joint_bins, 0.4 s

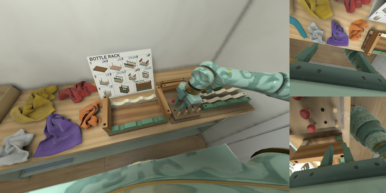R joints 70 68 -79 126 -121 88 113, 354 -242 155, -3 25 -97, -99 -12 0, 27. L joints 133 65 -110 83 155 -136 69, 450 457 420, 0 0 -100, 0 -100 0, 110. Torso joints 387. Base. Camera 122 -15 595, 59 -12 -80, -20 -98 0

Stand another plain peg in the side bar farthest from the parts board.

102 142 127 116 134 90 134 62 128 128 128 128 128 128 128 255 128 128 128 128
